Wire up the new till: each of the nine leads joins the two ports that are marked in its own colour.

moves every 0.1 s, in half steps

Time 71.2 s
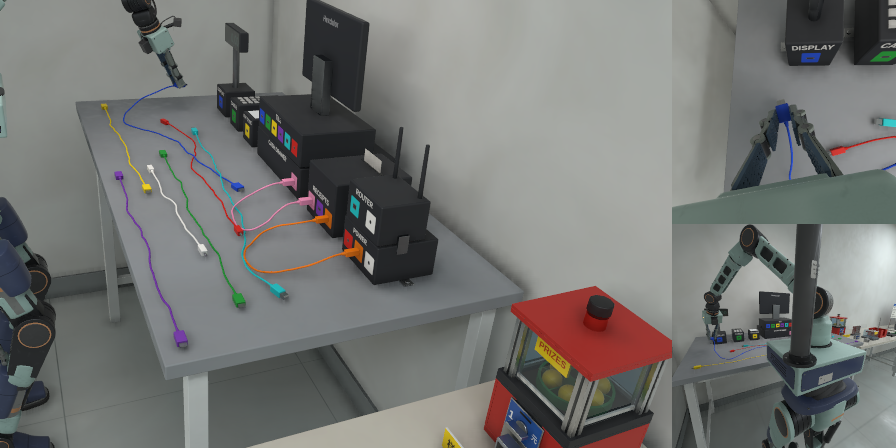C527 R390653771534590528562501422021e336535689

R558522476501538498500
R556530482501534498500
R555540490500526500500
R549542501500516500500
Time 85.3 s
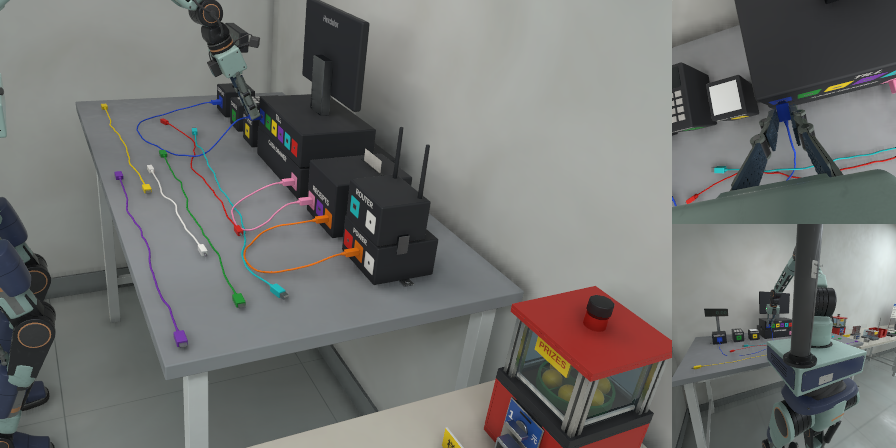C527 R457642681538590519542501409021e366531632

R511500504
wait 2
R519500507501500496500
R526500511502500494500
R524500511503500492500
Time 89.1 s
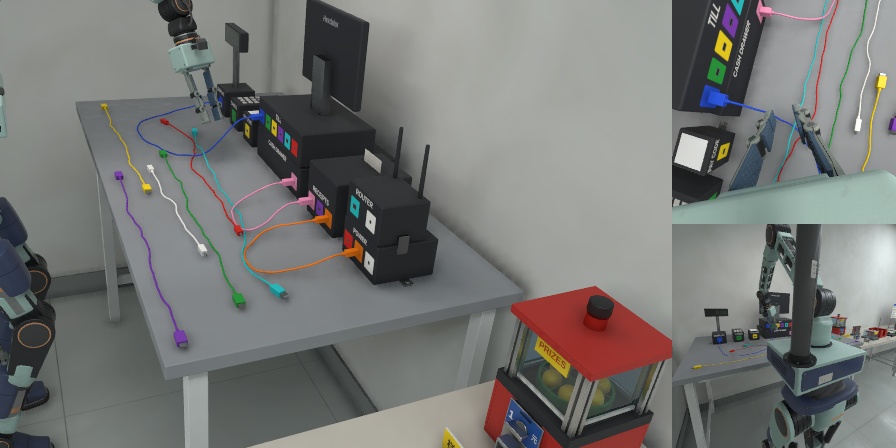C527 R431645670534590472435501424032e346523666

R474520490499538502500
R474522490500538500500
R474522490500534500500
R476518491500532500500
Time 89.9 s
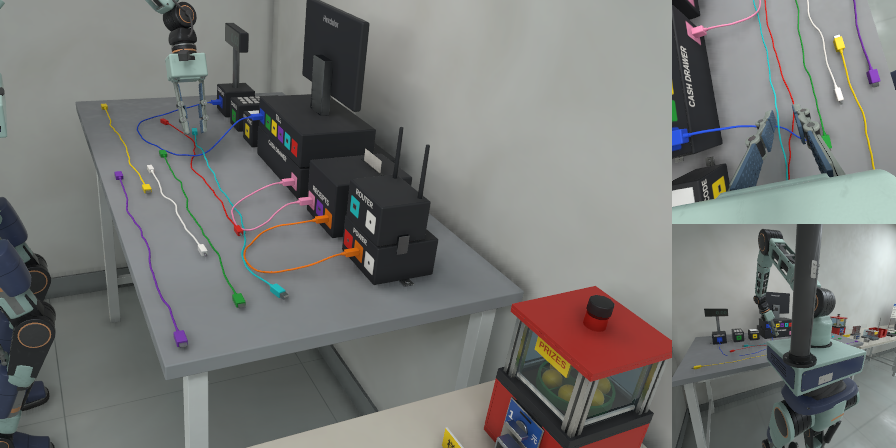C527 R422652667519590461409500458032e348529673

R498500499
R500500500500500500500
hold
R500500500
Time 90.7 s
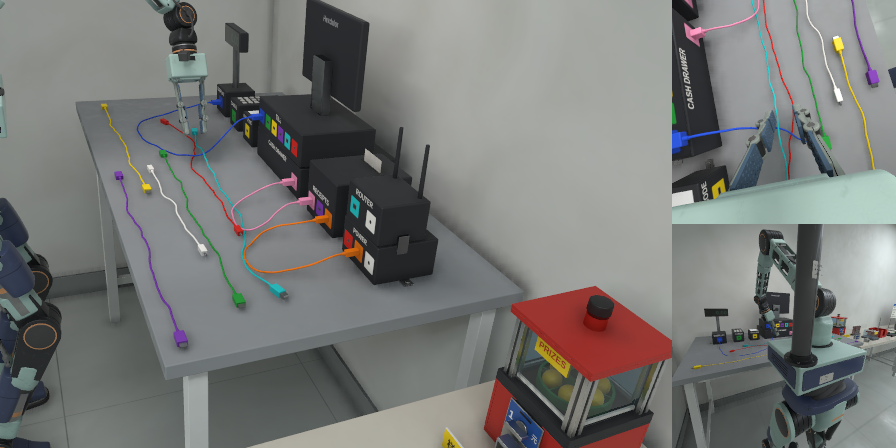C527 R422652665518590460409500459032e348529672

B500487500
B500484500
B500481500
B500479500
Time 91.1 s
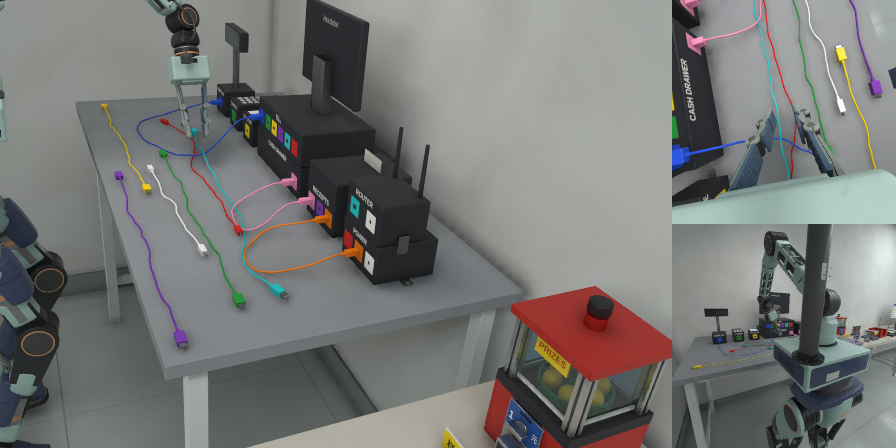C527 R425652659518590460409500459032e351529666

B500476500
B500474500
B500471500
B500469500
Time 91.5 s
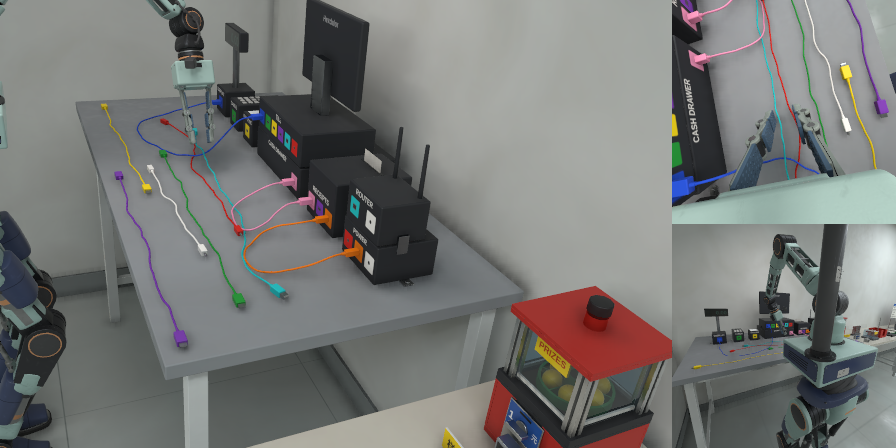C527 R429652649518590460409500459032e356529655

B500467500
B500466500
B500465500
B500463500
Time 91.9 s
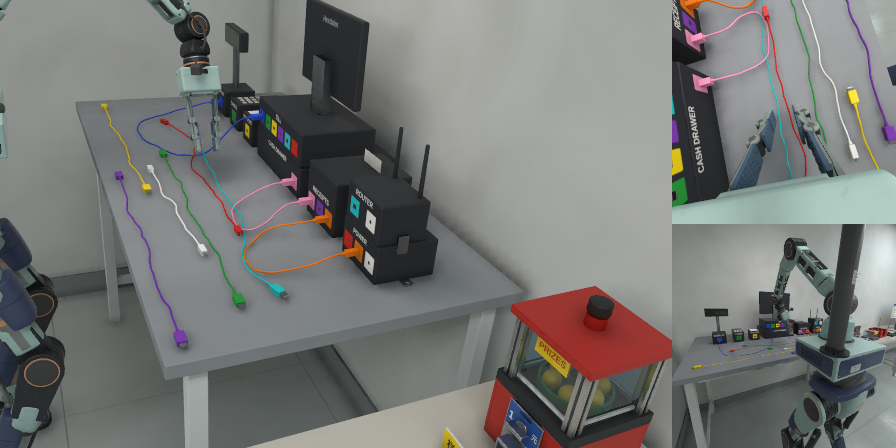C527 R436652635518590460409500459032e362529642

B500462500
B500461500
B500462499
B500462499
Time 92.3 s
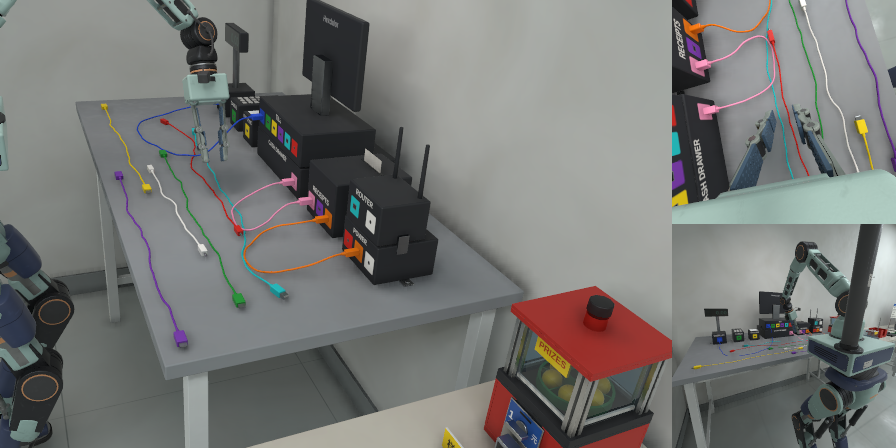C527 R443652619518590460409500459032e369529626

B500462500
B500461500
B500462500
B500463500
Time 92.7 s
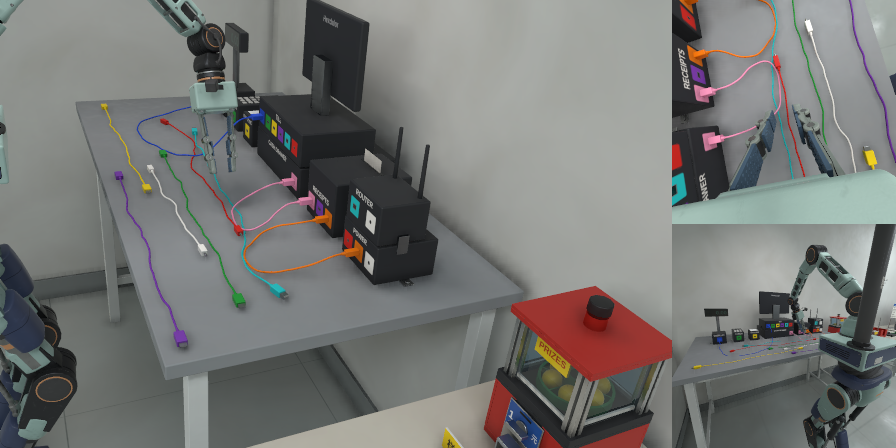C527 R450652604518590460409500459032e376529611

B500465500
B500466500
B500468500
B500470500
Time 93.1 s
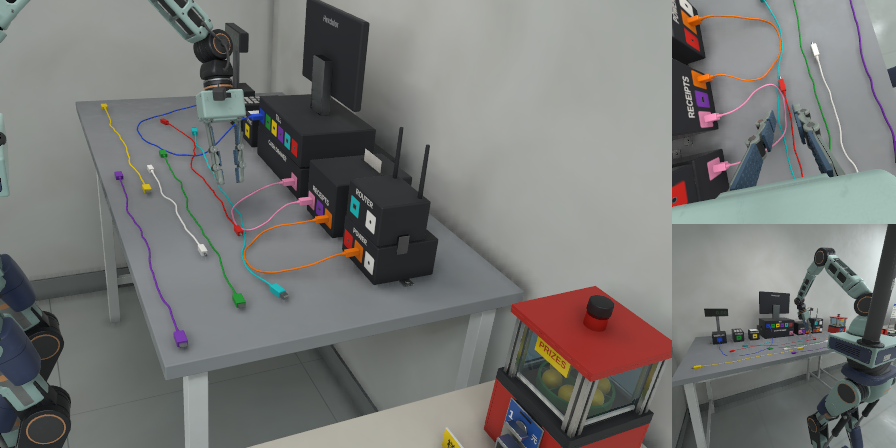C527 R456652590518590460409500459032e382529597

B500473500
B500475500
B500478500
B500480500
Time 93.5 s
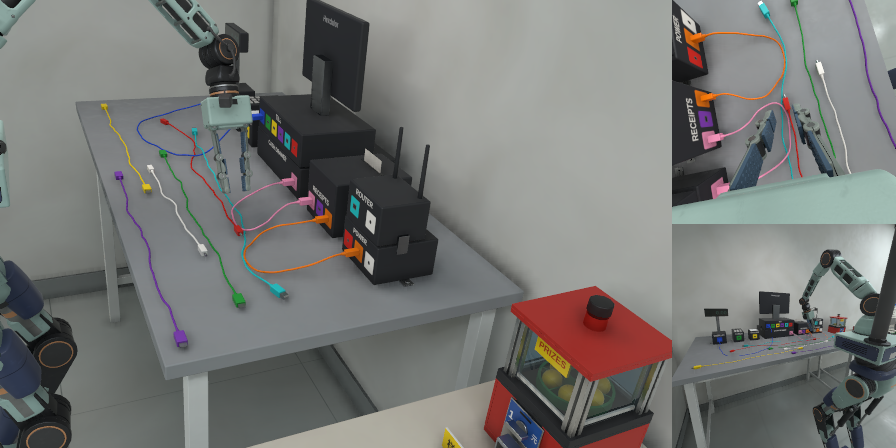C527 R460652580518590460409500459032e387529587

B500483500
B500486500
B500490500
B500493500
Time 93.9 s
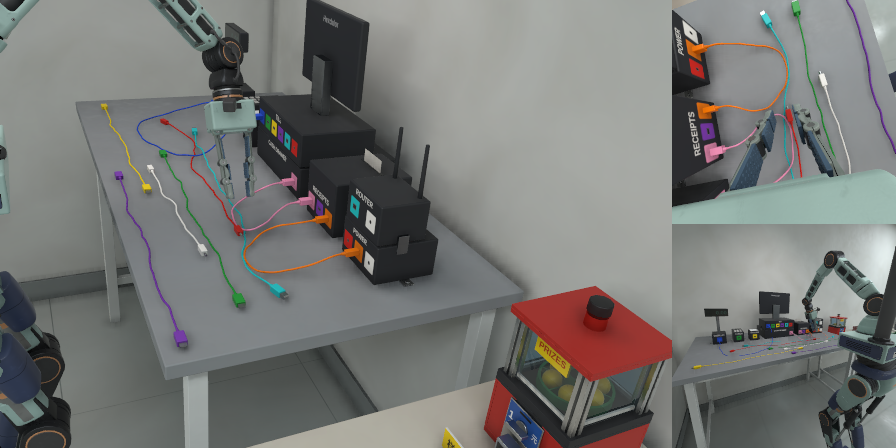C527 R463652574518590460409500459032e389529581

B500496500
hold
hold
R498522506
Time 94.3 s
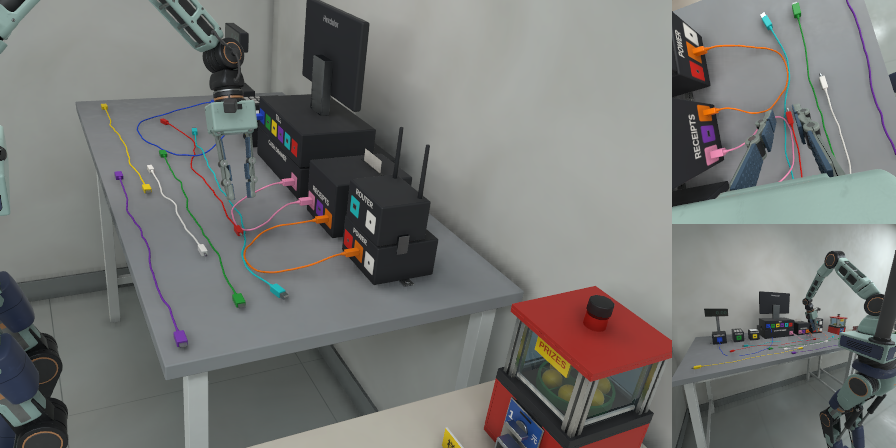C527 R463652573518590460409500459032e390529580

R495544509
R495546509
R495538507
R498524506
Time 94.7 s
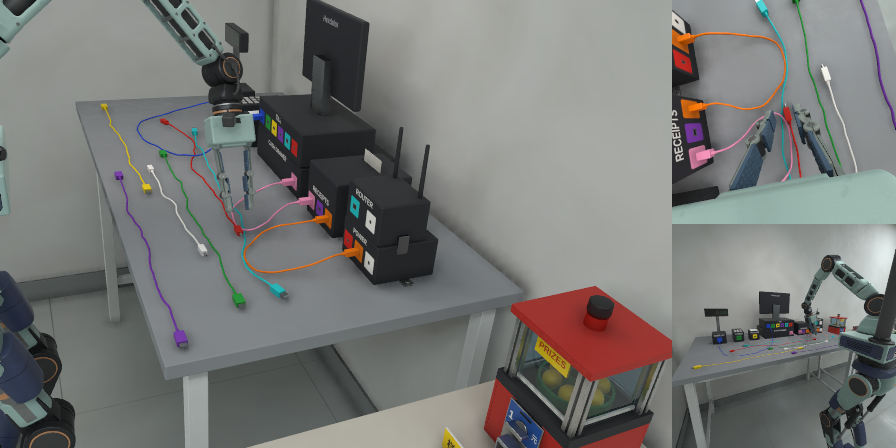C527 R462661575518590460409500459032e392534584

R499512504
R499504502
hold
hold
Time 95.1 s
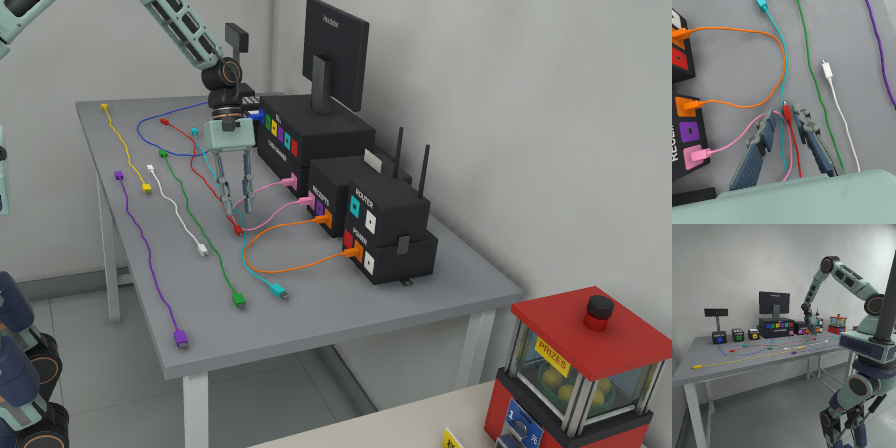C527 R462663575518590460409500459032e393535585

R508510479500498500500
R514522461
R513532464
R507534481
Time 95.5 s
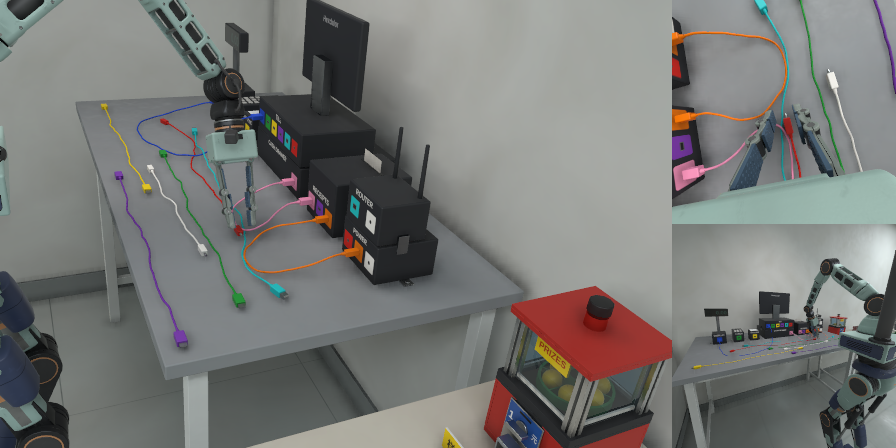C527 R464668569518590460409500458032e396537584

R501530498
R496520511
R491510520
R487502523
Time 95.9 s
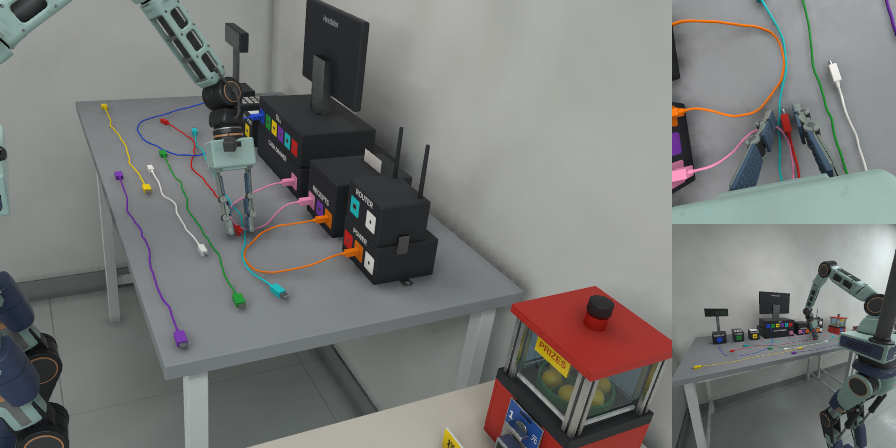C527 R463672571518590460409500458032e397541586

R489500524
R490500522
hold
R498500506
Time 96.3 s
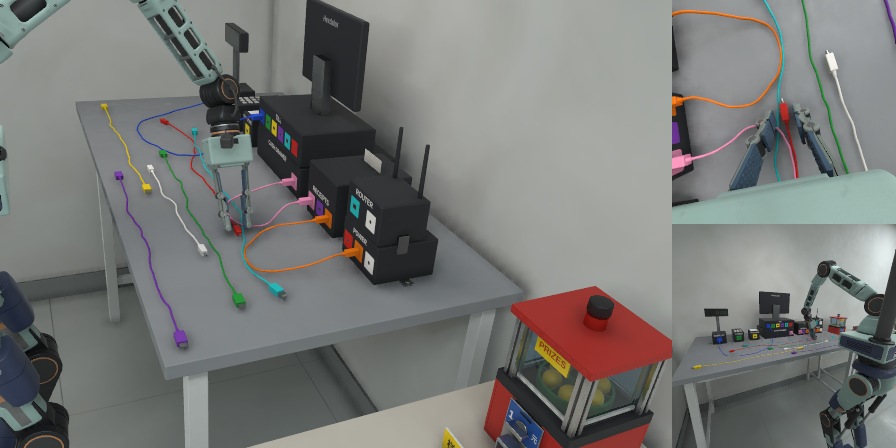C527 R461672575518590460409500458032e395541588

hold
R500500500
R501500498500498500468
hold
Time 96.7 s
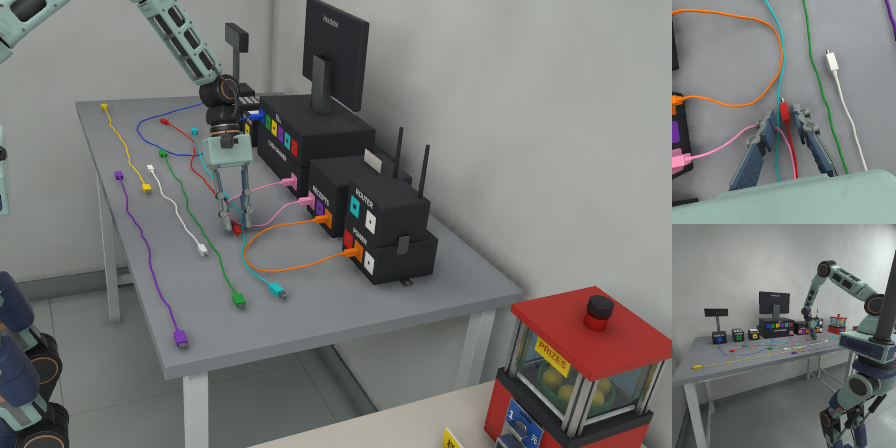C527 R461672575519590460410500457027e395541588

hold
hold
hold
hold
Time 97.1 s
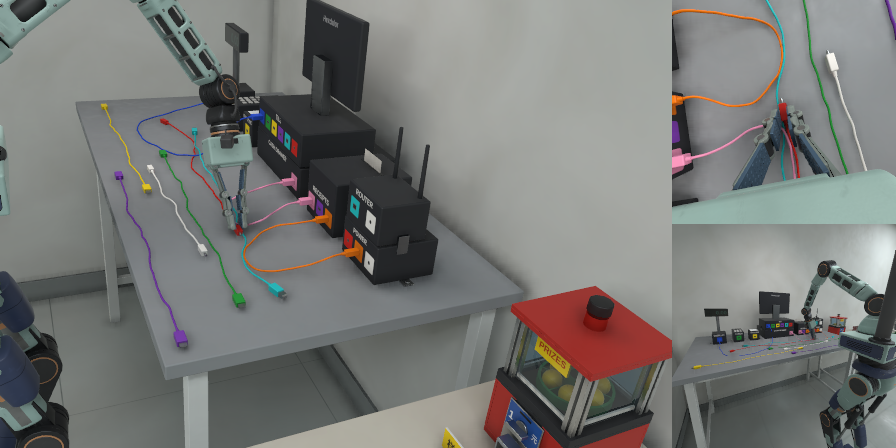C527 R461672575519590460410500457012e395541588

R500496500
R500482500
R500466500
R500454500
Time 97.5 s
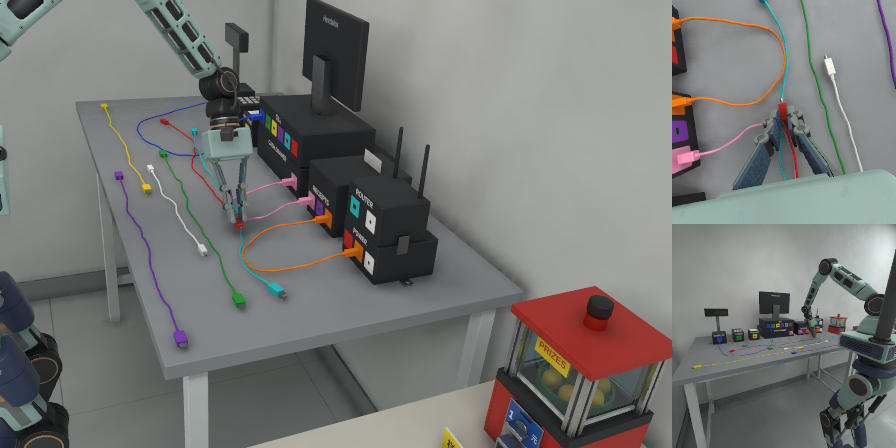C527 R461667575519590461410500457012e393538587

R500450500
R500460500
R500474500
R500486500
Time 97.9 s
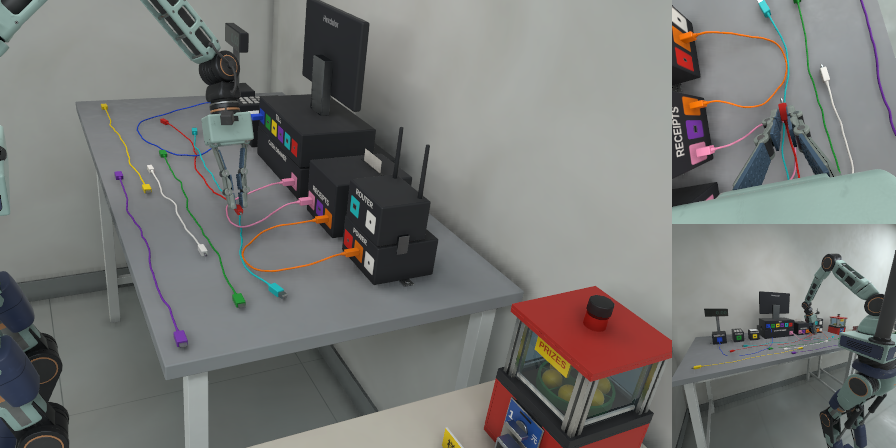C527 R461659575519590461410500457012e390533584

hold
hold
hold
R512500483500492500500
R526500465500480500500e512490473
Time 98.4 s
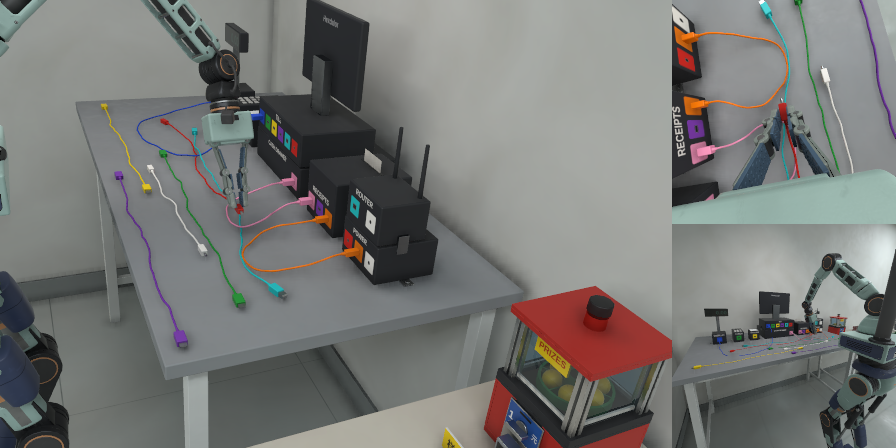C527 R462659574520590461411500455012e390532583

R536500449502470501500
R542498443500464500500
R544498437500464500500
R545498435500462500500
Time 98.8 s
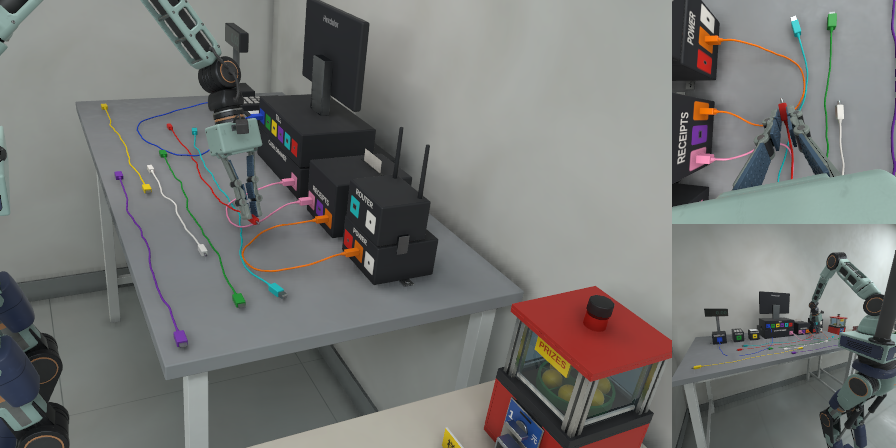C527 R471659562528590467425500434012e394529574

R544498437500462500500
R543498439499462497500
R544496437499464497500
R542496437500464500500
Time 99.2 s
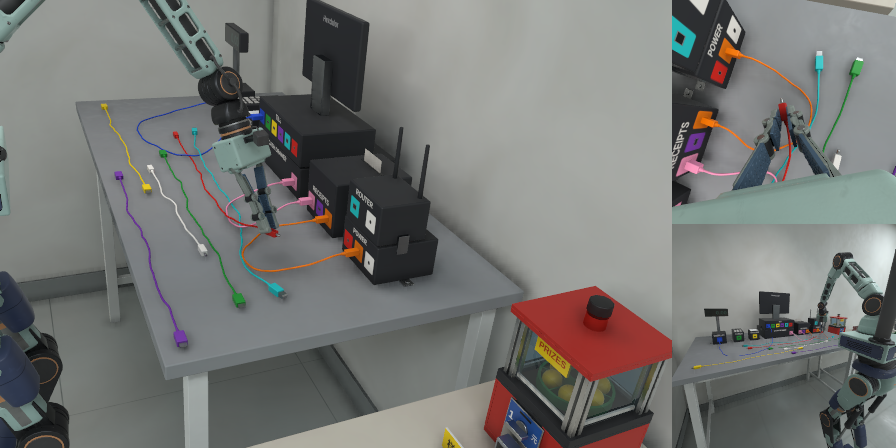C527 R481658548537590477447500415012e399527561

R544498437500462500500
R544500437500462500500
R545500435500462500500
R542498437500462500500
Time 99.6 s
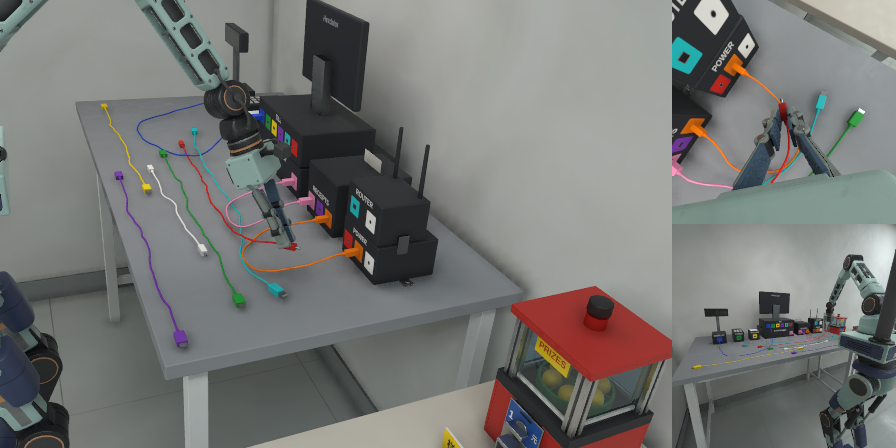C527 R490658534542590488473500404012e405528540

R542498437500462500500
R543498435500462500500
R544500433500462500500
R544500433501462498500e494556359
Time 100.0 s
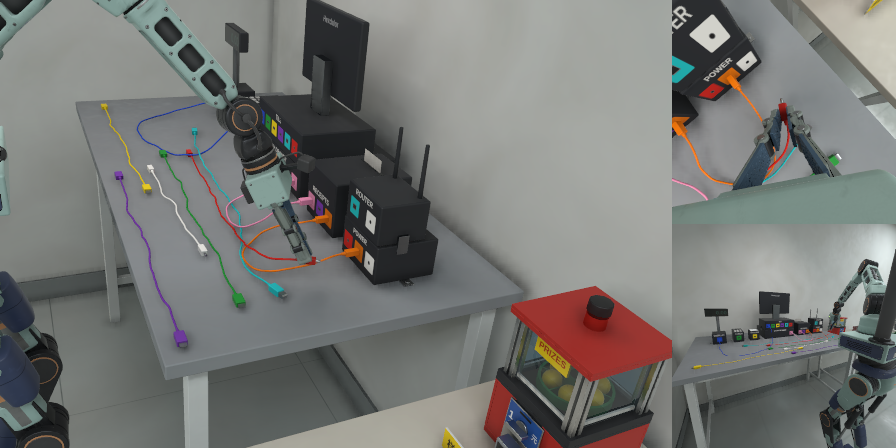C527 R500658521543590501502500400012e406535511

R541498434501464498500
R541498434501462498500
R541500440500462500500
R535500455501464498500
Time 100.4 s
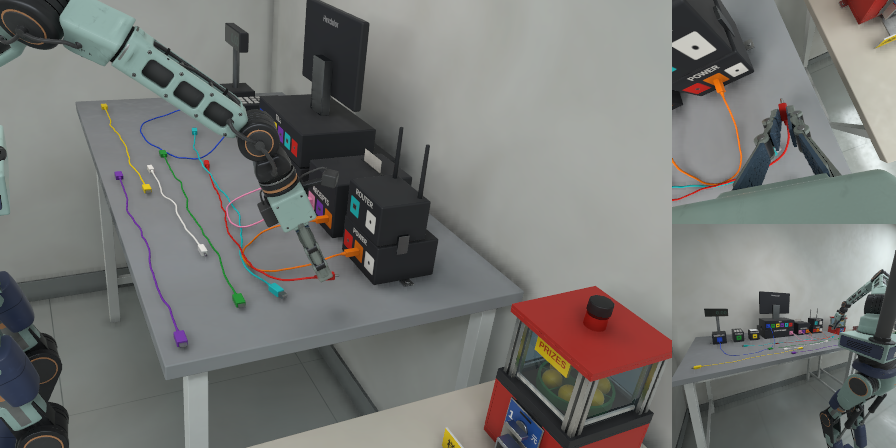C527 R509657507541590513530500405012e405551487

R510500514501476498500
R485500576499490497500
R473498609
R468500610e510454555
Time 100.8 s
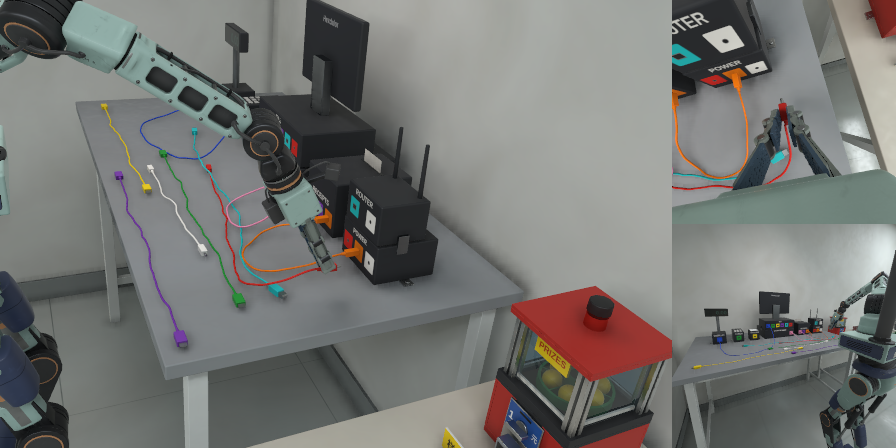C527 R508657519541590518541500409012e406550489

R467500607
R469502608
R481512599
R494524581
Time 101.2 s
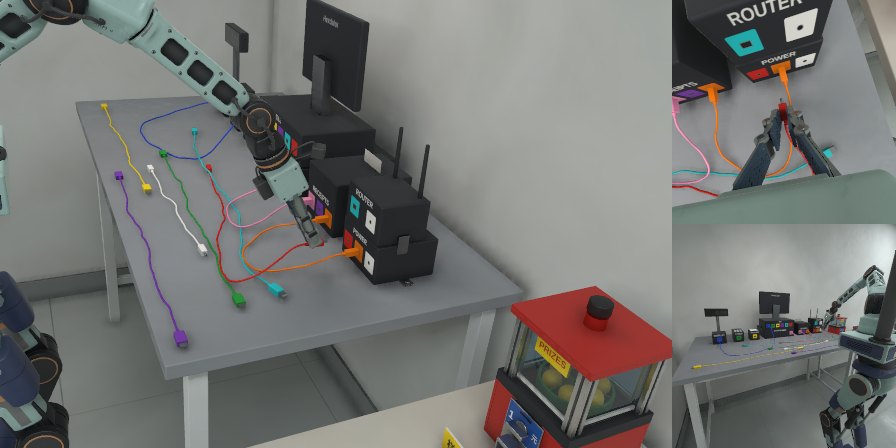C527 R502658541540590517541499409012e409542503

R513532552501498503500
R526532529
R526520511
R515504505501500498500
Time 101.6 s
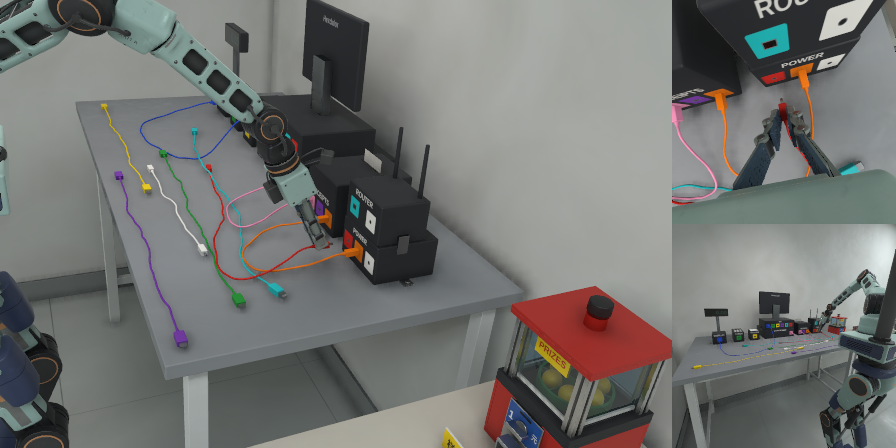C527 R506665549539590518541501409012e415548509

R508496503
R504500501
hold
R502500501
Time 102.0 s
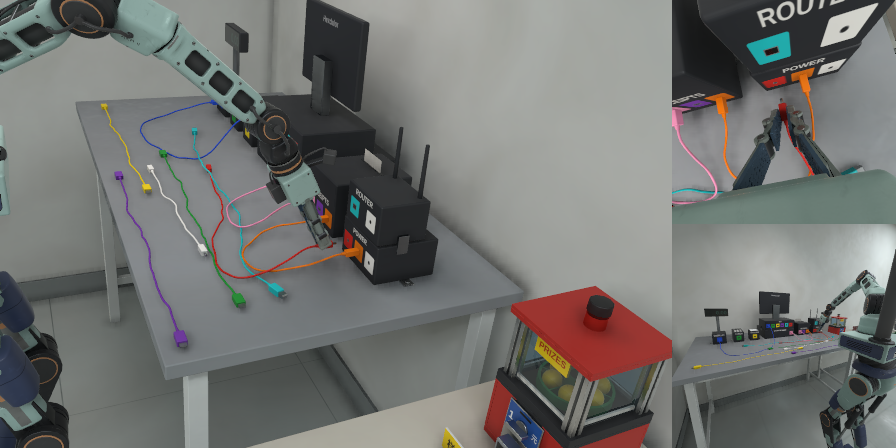C527 R507664550540590518541500409012e415548509

hold
R500500500
hold
hold
R511500506502498505500
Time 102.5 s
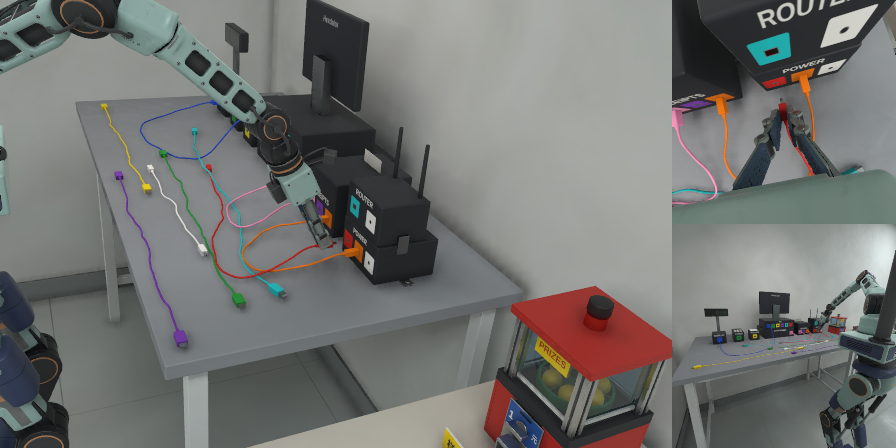C527 R508664550540590518541500409012e415548509

R522500515504496512500
R525500513505498510500
R522500510
R518498509501500498500
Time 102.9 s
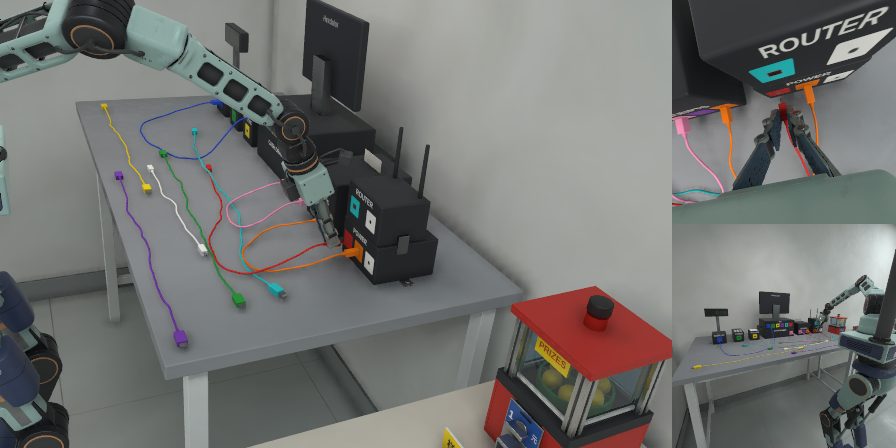C527 R513664552534592521543505410012e419556508

R516500508
R514500507501500496500
R515500505
hold
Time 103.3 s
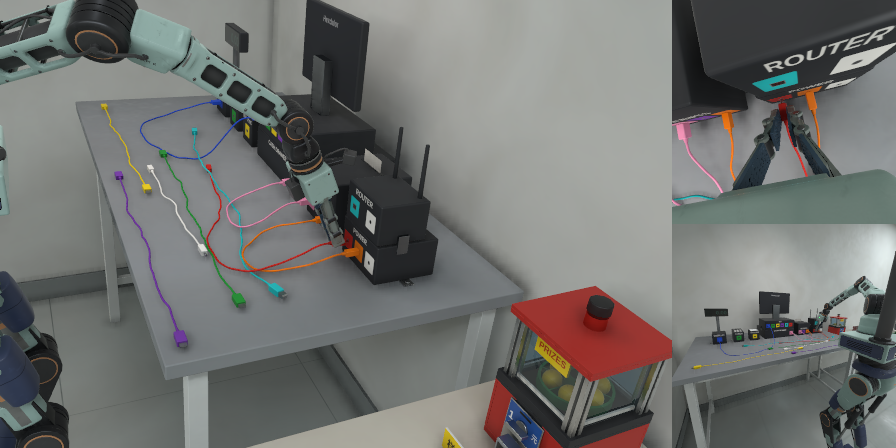C527 R515664553534591522543505410012e420558509

R513500505
hold
hold
R509502503
R511502504
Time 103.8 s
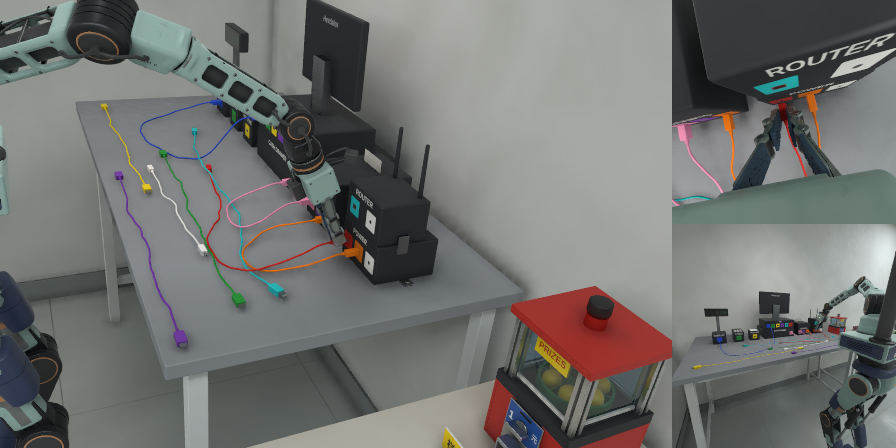C527 R515664554534591522543505410012e420558509

hold
R511502504
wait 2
R519502507501500496500
R524500511502500494500
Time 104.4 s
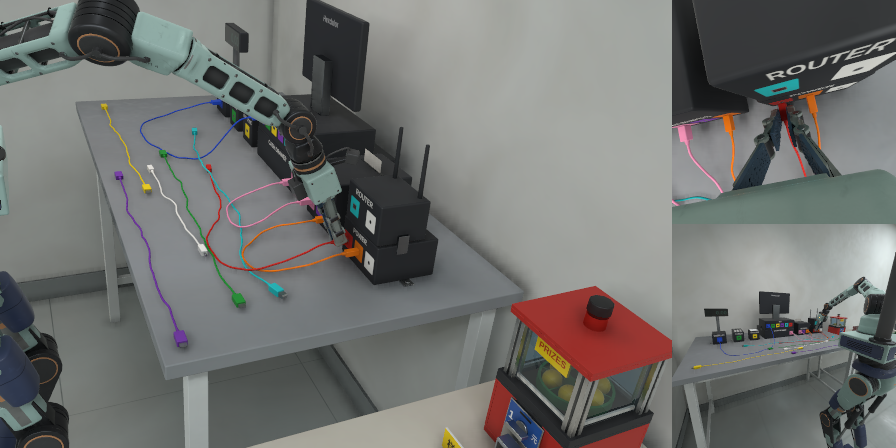C527 R516664554534591522543506410012e421559509

hold
R514502507503502492500
R506500502501502496500
R496500499497500501500
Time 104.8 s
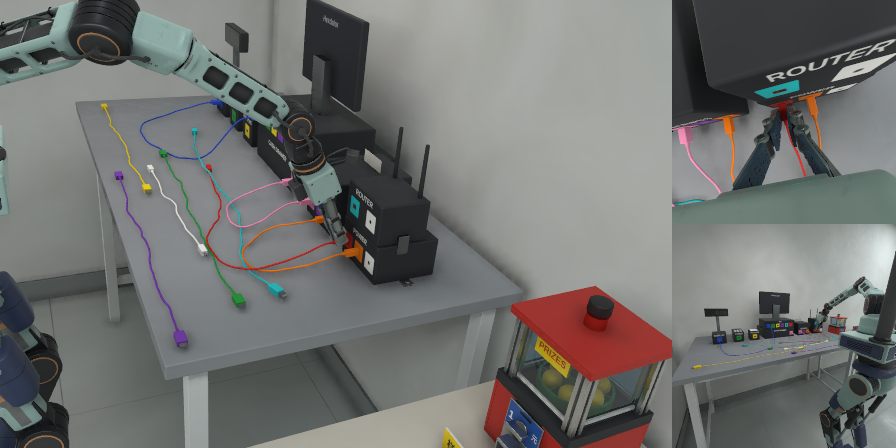C527 R516664554535591522543505410012e420558509

R494500498497500503500
R494500498499500502500
hold
hold
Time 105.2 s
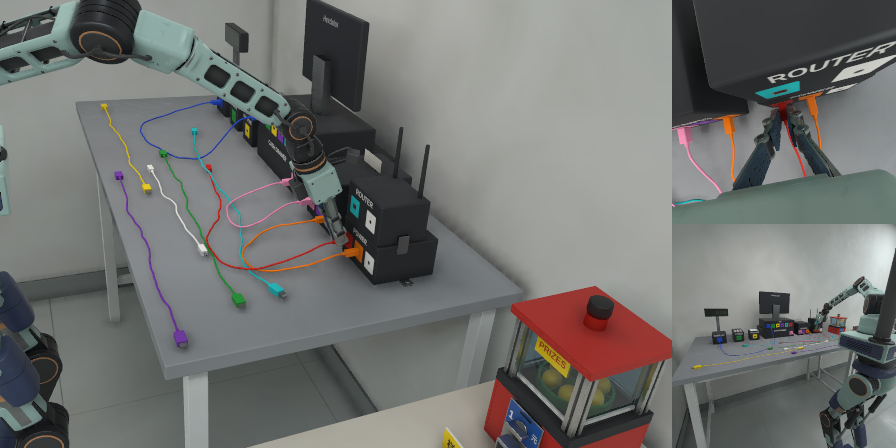C527 R516664554535591522543505410012e420558510

R494500498499500502510
R494500498499500502509
hold
hold
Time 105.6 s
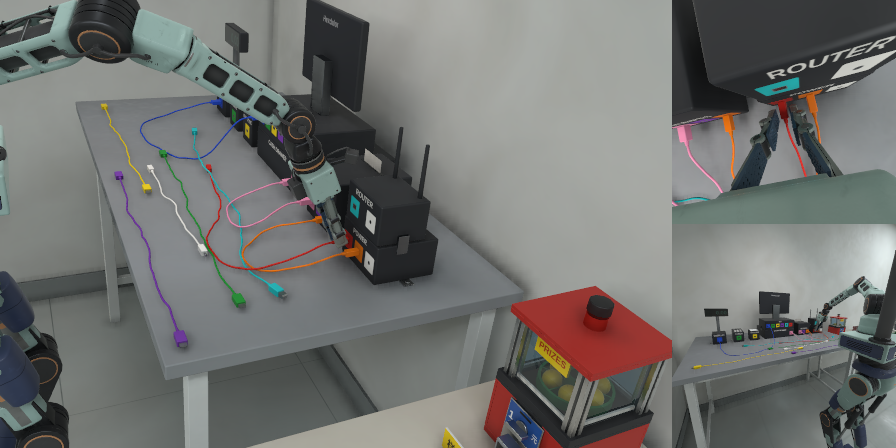C527 R515664554534591521543505410021e420558510

R497488497
R488468493e485480484
R469458508500492500500e478468484
R450466539500480500500e477462492
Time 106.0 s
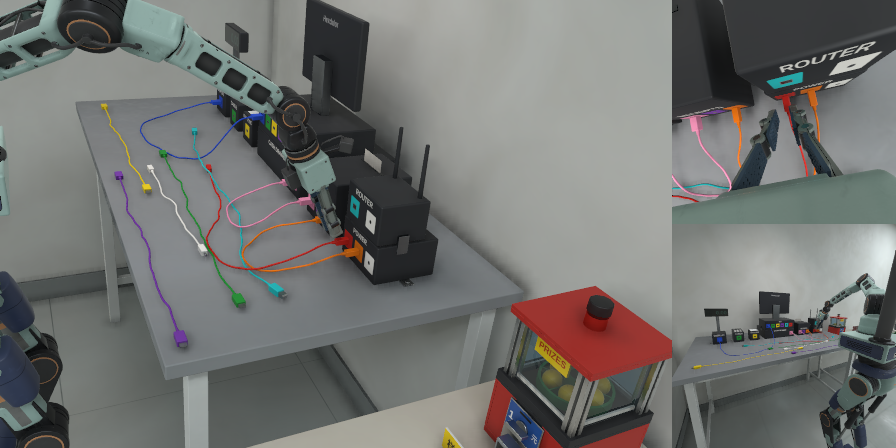C527 R511658555534591523547505412021e417553507

R440480565500472500500e483468500
R437494579498470499500e490478505
R436500581498468499500
R436502583500466500500
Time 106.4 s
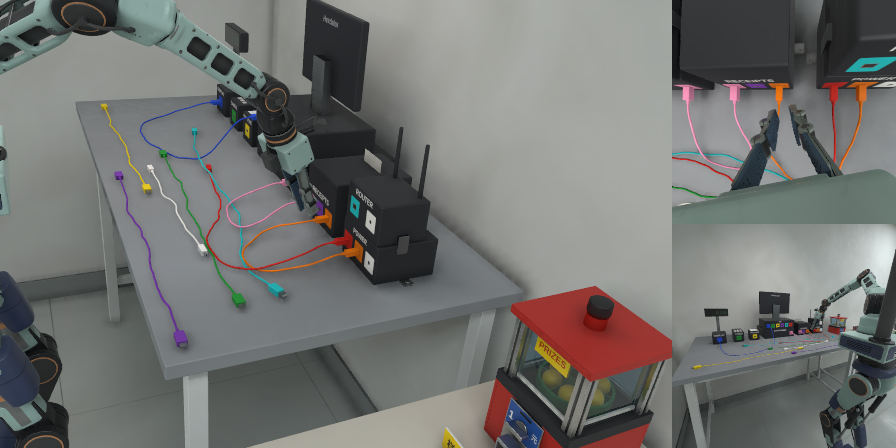C527 R497656572528591529566503425021e415547509

R435502585502466501500
R436502583500468500500
R435500585501468498500
R435500585501466498500
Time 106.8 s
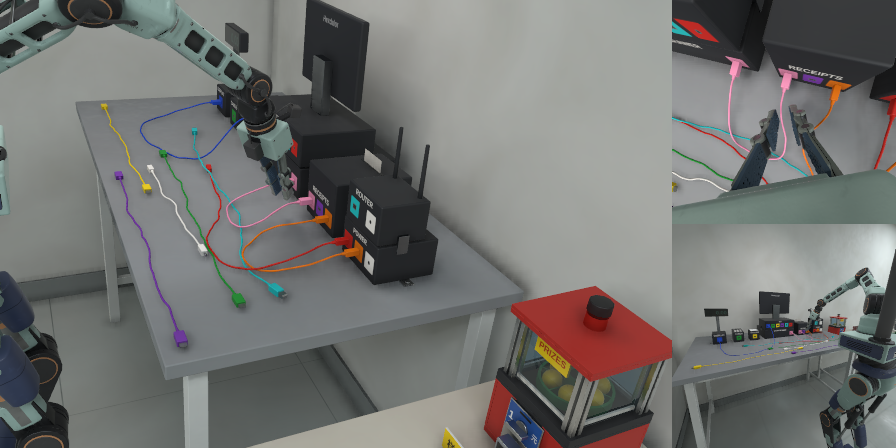C527 R482656591521591536583502444021e415545513

R433500584500466500500e509508516
R433502584500466500500
R435502585502466501500
R436500583502468501500
